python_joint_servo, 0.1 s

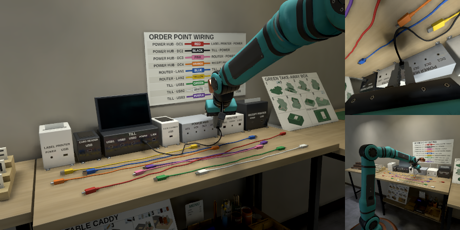R joints 6 7 105 -11 34 17, 826 -101 82, 55 -16 -82, 27 96 -1, 12. Camera -97 413 330, 93 -32 -19, -34 -94 -5
arm.servo_j([0.102, 0.118, 1.824, -0.184, 0.597, 0.289])
arm.gripper.move(0.012)

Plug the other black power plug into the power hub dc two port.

arm.servo_j([0.091, 0.112, 1.847, 0.036, 0.564, -0.063])
arm.gripper.move(0.000)
